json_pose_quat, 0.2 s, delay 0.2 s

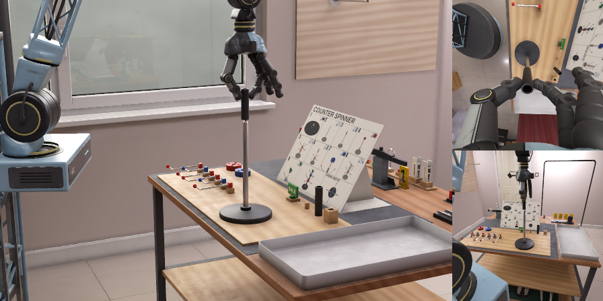R 644 149 386, 1 0 -100, 93 38 1, 18, tips 0 -22 176, 30 95 177, 0 19 178, -30 95 177. Base. Camera 564 -1870 702, 1 97 -24, 100 -1 -1
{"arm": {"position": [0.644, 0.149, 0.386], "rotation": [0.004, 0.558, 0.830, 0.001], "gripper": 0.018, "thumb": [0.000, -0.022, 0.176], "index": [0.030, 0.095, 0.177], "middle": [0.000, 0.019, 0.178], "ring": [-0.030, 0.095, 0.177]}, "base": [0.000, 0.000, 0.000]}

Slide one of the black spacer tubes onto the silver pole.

{"arm": {"position": [0.644, 0.149, 0.321], "rotation": [0.019, 0.558, 0.830, -0.005], "gripper": 0.003, "thumb": [0.000, -0.015, 0.173], "middle": [0.000, 0.007, 0.173], "ring": [-0.030, 0.095, 0.176]}}
